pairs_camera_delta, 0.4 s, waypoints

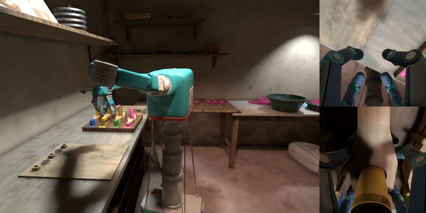R -398 59 1442, 0 97 25, 65 19 -74, 75, tips 0 -45 123, 46 0 123, 0 44 123, -44 0 123. L -329 10 1033, 2 97 25, -95 -6 30, 42, tips 0 28 123, 27 0 123, 0 -27 123, -27 0 123. Base. Camera 499, -1 -97 -25

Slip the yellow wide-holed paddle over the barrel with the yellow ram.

R: position x=+0 y=+10 z=+2 rotation rx=+0.1 ry=+0.3 rz=-0.8 grip=-15 thumb thumb_x=+0 thumb_y=+18 thumb_z=-4 index index_x=-30 index_y=+0 index_z=-7 middle middle_x=+0 middle_y=-29 middle_z=-7 ring ring_x=+30 ring_y=+0 ring_z=-8 | L: position x=+0 y=+0 z=-1 grip=-1 thumb thumb_x=+0 thumb_y=-1 thumb_z=+0 index index_x=+0 index_y=+0 index_z=+0 middle middle_x=+0 middle_y=+0 middle_z=+0 ring ring_x=+0 ring_y=+0 ring_z=+0 | base forward=+1 left=+0 turn_left=+0.0
